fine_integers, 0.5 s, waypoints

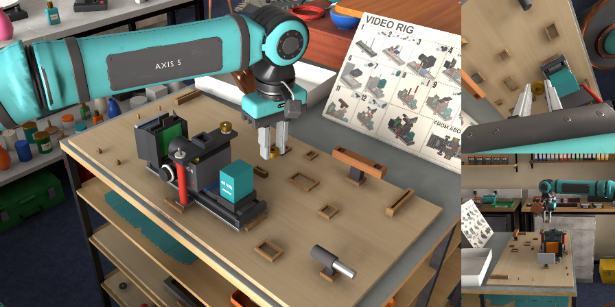R 528 -363 172, 1 -1 -100, -84 54 -1, 24. Base. Camera -151 -637 665, 73 39 -57, 47 -88 -1
52811,-36267,17154,-14978,27578,-205,2422,0,0,0

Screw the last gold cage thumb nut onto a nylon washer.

49105,-26184,20885,-25091,18727,-83,19,1,-1,-2
